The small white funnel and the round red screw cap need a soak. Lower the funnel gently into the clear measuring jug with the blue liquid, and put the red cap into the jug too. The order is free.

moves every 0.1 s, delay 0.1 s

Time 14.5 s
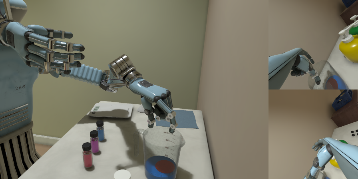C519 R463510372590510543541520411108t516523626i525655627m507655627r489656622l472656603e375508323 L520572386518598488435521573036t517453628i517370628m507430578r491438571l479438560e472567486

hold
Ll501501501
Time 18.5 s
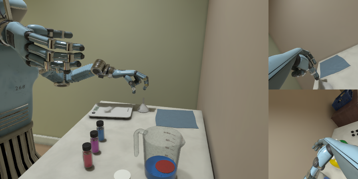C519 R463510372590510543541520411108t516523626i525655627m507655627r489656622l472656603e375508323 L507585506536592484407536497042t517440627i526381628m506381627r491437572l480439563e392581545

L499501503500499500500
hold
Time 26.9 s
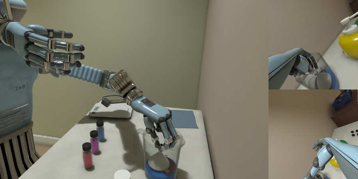C519 R463510372590510543541520411108t516523626i525655627m507655627r489656622l472656603e375508323 L521588383509599491423513563005t516426626i526405627m507403627r490436561l478438553e473567484

Li500496500m500496500
Lt500500499i500491500m500493500r500502504l501501504
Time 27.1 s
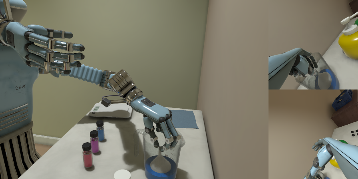C519 R463510372590510543541520411108t516523626i525655627m507655627r489656622l472656603e375508323 L521588383509599491423513563010t516428627i526403628m507401628r490436561l478439554e473567484

Lt500499501r501503505l501501504
Lt500500499r500503505l501501504
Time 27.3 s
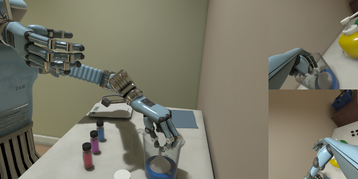C519 R463510372590510543541520411108t516523626i525655627m507655627r489656622l472656603e375508323 L521588383509599491423513563015t516428627i526396628m507395628r491438564l479440557e473567484

Lr500500503l502501504
Lt501500499r500500503
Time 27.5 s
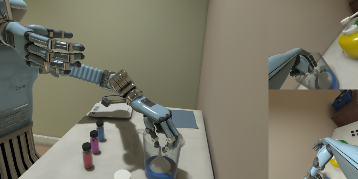C519 R463510372590510543541520411108t516523626i525655627m507655627r489656622l472656603e375508323 L521588383509599491423513563016t516427627i526395628m507394628r491439566l479440558e473567484

Lr500500503l501500502
L499495500r500499502l501499502
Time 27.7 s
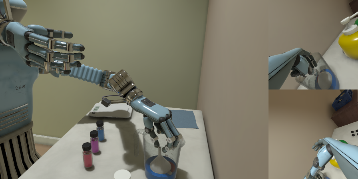C519 R463510372590510543541520411108t516523626i525655627m507655627r489656622l472656603e375508323 L521588383509599491423513563016t516427626i526395628m507394628r491439568l480441560e473567484

L499487500r500499502
L499476500l501499502
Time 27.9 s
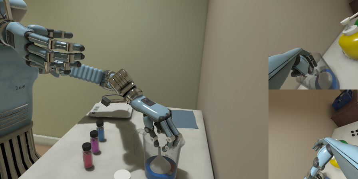C519 R463510372590510543541520411108t516523626i525655627m507655627r489656622l472656603e375508323 L521586383509599490423513563017t517427626i526395628m507394628r491438570l480440562e473566484

L500467500r499499502
L500466500
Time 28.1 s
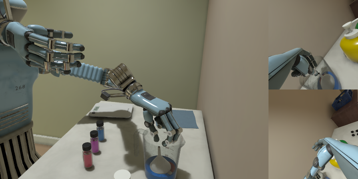C519 R463510372590510543541520411108t516523626i525655627m507655627r489656622l472656603e375508323 L521579383509599490423513563017t517427626i526395628m507394628r491438571l480440563e475562483

L500472501e504488495
L500482501
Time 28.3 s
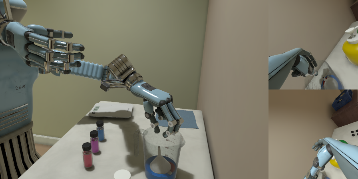C519 R463510372590510543541520411108t516523626i525655627m507655627r489656622l472656603e375508323 L521573384509599491423513563017t517427626i526395628m507394628r490437571l480439563e475559482

hold
hold
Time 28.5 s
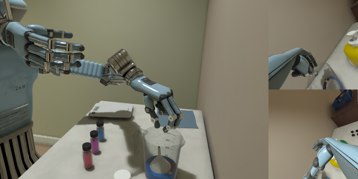C519 R463510372590510543541520411108t516523626i525655627m507655627r489656622l472656603e375508323 L521571384509599491423513563017t517427626i526395628m507394628r490437571l479439563e476558482

L499500500
hold
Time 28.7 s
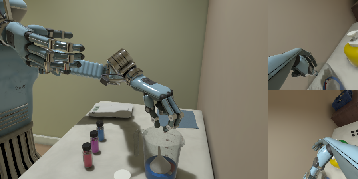C519 R463510372590510543541520411108t516523626i525655627m507655627r489656622l472656603e375508323 L521571384509599491423513563017t517427626i526395628m507394628r490437571l479439563e476558482

L497497502500500499500t499505503i500489500m500489500
L492492506498500497500t500517502i500477500m500477500
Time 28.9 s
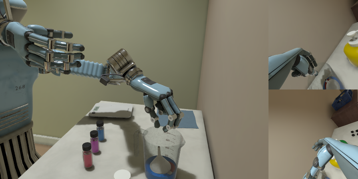C519 R463510372590510543541520411108t516523626i525655627m507655627r489656622l472656603e375508323 L521570384509599491423513563020t516429627i526392628m507392628r490437571l479439563e476558482

L485485512496500495500t500522502i500476500m500476500
L477477518495500493500
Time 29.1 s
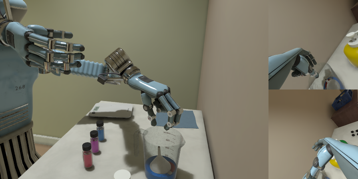C519 R463510372590510543541520411108t516523626i525655627m507655627r489656622l472656603e375508323 L519569385512599489424516562043t516437629i526378628m507378628r490437571l479439563e476558483

L473473521494500491500t500510499m500494499
L471472523493500490500
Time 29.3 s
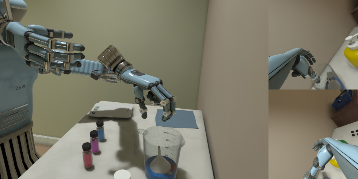C519 R463510372590510543541520411108t516523626i525655627m507655627r489656622l472656603e375508323 L514563389518597484425524562065t516450630i526369628m507369628r490437571l479439563e475558489

L474476520494500492500t500503498
L481482514496500495500e496499514
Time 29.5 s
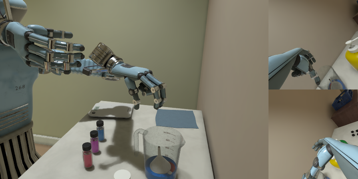C519 R463510372590510543541520411108t516523626i525655627m507655627r489656622l472656603e375508323 L508557394525594479427533560067t516452628i526369628m507368627r490437571l479439563e473557495

L490490508498500497500
L496496503
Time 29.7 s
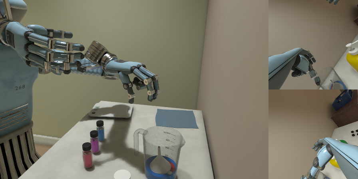C519 R463510372590510543541520411108t516523626i525655627m507655627r489656622l472656603e375508323 L505553397529593476428537559069t516454628i526368628m507368627r490437572l479439563e472557499

hold
hold
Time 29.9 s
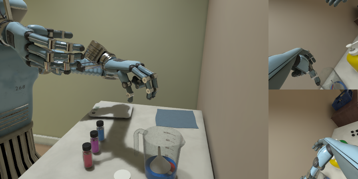C519 R463510372590510543541520411108t516523626i525655627m507655627r489656622l472656603e375508323 L504553397529593476428538559070t516454628i526368628m507368627r490437572l479439563e472557499

hold
hold
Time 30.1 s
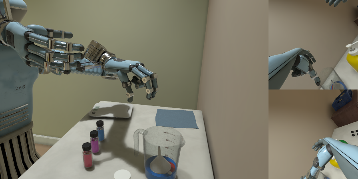C519 R463510372590510543541520411108t516523626i525655627m507655627r489656622l472656603e375508323 L504553397529593476428537559070t516454628i526368628m507368627r490437572l479439563e472557499

hold
hold
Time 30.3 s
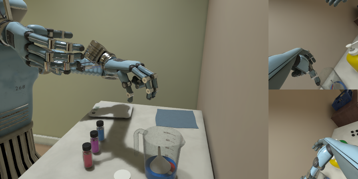C519 R463510372590510543541520411108t516523626i525655627m507655627r489656622l472656603e375508323 L504553397529593476428537559070t516454628i526368628m507368627r490437572l479439563e472557499

hold
hold
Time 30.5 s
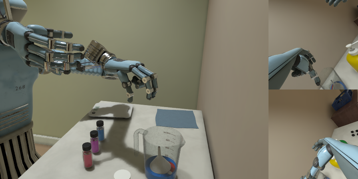C519 R463510372590510543541520411108t516523626i525655627m507655627r489656622l472656603e375508323 L504553397529593476428537559070t516454628i526368628m507368627r490437572l479439563e472557499

hold
hold
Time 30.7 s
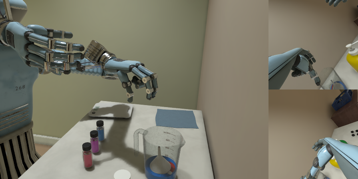C519 R463510372590510543541520411108t516523626i525655627m507655627r489656622l472656603e375508323 L504553397529593476428537559070t516454628i526368628m507368627r490437572l479439563e472557499

hold
hold
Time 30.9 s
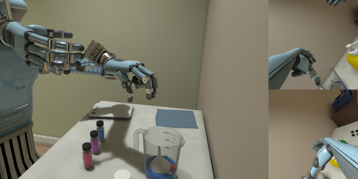C519 R463510372590510543541520411108t516523626i525655627m507655627r489656622l472656603e375508323 L504553397529593476428537559070t516454628i526368628m507368627r490437572l479439563e472557499

hold
hold
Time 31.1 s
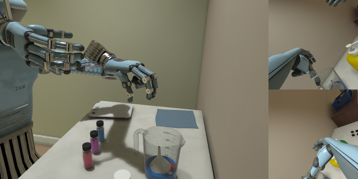C519 R463510372590510543541520411108t516523626i525655627m507655627r489656622l472656603e375508323 L504553397529593476428537559070t516454628i526368628m507368627r490437572l479439563e472557499

hold
hold
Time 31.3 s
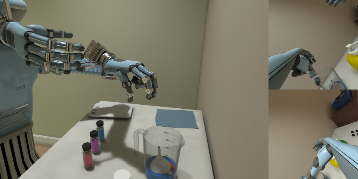C519 R463510372590510543541520411108t516523626i525655627m507655627r489656622l472656603e375508323 L504553397529593476428537559070t516454628i526368628m507368627r490437572l479439563e472557499

hold
hold
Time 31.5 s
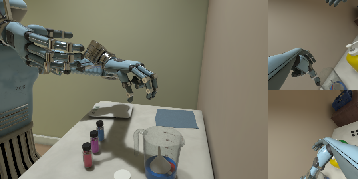C519 R463510372590510543541520411108t516523626i525655627m507655627r489656622l472656603e375508323 L504553397529593476428537559070t516454628i526368628m507368627r490437572l479439563e472557499

done
